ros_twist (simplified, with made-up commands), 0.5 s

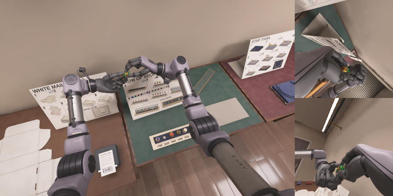R 658 -62 378, 3 93 -36, 41 31 86, 12, tips 15 33 124, 22 61 125, 5 59 125, -12 43 56, -28 40 51. L 660 -33 369, -2 -92 39, -16 38 91, 14, tips 15 -34 124, 22 -63 125, 5 -62 125, -12 -41 58, -27 -38 53. Base. Head -17 60. Camera 223 -20 877, 47 -15 -87, -30 -96 0

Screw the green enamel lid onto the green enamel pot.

right_twist: {linear: {x: -0.002, y: 0.002, z: -0.001}, angular: {x: 0.03, y: 0.96, z: -0.43}}
right_gripper: {position: 0.000}
right_thumb: {thumb_x: -0.001, thumb_y: 0.003, thumb_z: 0.000}
right_index: {index_x: 0.000, index_y: 0.000, index_z: 0.000}
right_middle: {middle_x: 0.000, middle_y: -0.001, middle_z: 0.000}
right_ring: {ring_x: 0.000, ring_y: 0.000, ring_z: 0.000}
right_little: {little_x: 0.000, little_y: 0.000, little_z: 0.000}
left_twist: {linear: {x: 0.000, y: 0.000, z: 0.001}, angular: {x: -0.02, y: -0.71, z: 0.34}}
left_gripper: {position: 0.000}
left_thumb: {thumb_x: 0.000, thumb_y: 0.006, thumb_z: 0.004}
left_index: {index_x: 0.000, index_y: -0.002, index_z: 0.002}
left_middle: {middle_x: 0.000, middle_y: -0.002, middle_z: 0.002}
left_ring: {ring_x: 0.000, ring_y: -0.002, ring_z: -0.003}
left_little: {little_x: -0.001, little_y: -0.003, little_z: -0.004}
cmd_vel: {linear: {x: 0.000, y: 0.000}, angular: {z: 0.000}}
head: {pan: 0.00, tilt: 0.00}
